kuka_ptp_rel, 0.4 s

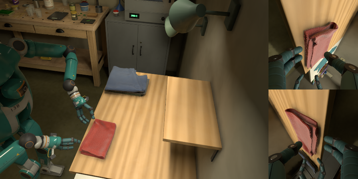R joints 22 38 -34 122 26 -56 -136, 457 -84 855, 63 48 -61, -69 -1 -72, 53, tips 0 -36 145, 12 34 146, -12 34 147. L joints 49 58 -66 121 18 -45 -100, 474 93 857, 64 -45 -62, 69 -1 72, 53, tips 0 35 146, 12 -34 147, -12 -34 147. Torso joints 486. Base. Camera 865 -614 1783, -13 74 -66, 98 20 3

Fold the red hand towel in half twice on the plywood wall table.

R: PTP_REL {A1 1.81, A2 0.04, A3 0.90, A4 0.44, A5 4.04, A6 -5.69, A7 1.35}
R: GRIP(68.9)
R: SET_thumb({thumb_x 0.0, thumb_y -6.2, thumb_z 0.0})
R: SET_index({index_x 0.0, index_y 6.5, index_z 0.0})
R: SET_middle({middle_x 0.0, middle_y 6.1, middle_z 0.0})
L: PTP_REL {A1 3.80, A2 0.52, A3 -1.45, A4 -0.69, A5 8.11, A6 -1.32, A7 -1.22}
L: GRIP(68.1)
L: SET_thumb({thumb_x 0.0, thumb_y 5.8, thumb_z 0.0})
L: SET_index({index_x 0.0, index_y -7.4, index_z 0.0})
L: SET_middle({middle_x 0.0, middle_y -6.4, middle_z 0.0})
